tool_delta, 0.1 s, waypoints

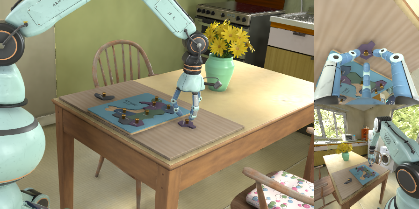R 142 542 1295, 0 100 0, -65 0 -76, 36, tips 0 -26 147, 23 13 147, -23 13 147. Base. Camera 598, 2 37 93, 100 -6 0

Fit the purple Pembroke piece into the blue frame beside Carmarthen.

R499501512500500500481t500513500i489494500m511494500 B500500500
